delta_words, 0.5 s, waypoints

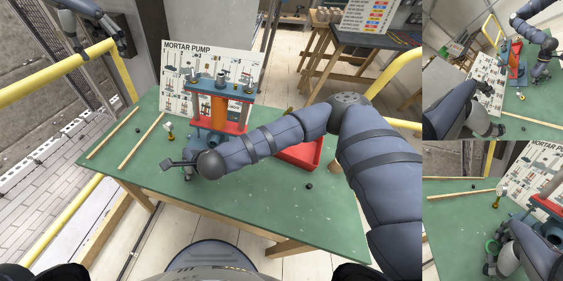R -94 504 283, -31 95 -6, -21 -1 98, 18, tips 17 23 108, 17 70 109, 6 44 69, -10 40 61, -21 40 55. L -279 169 435, 0 100 0, -94 0 -34, 70, tips 15 -4 125, 24 -89 125, 7 -89 125, -10 -40 66, -21 -39 59. Base. Camera 1262, 0 77 64, 100 0 0

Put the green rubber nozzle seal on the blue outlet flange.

R down 1 close 2t500503498i500499498m500501497r500502497l500501498 L right 0 open 1t500500500i500499500m500499500r500500500l500499499 B500500500
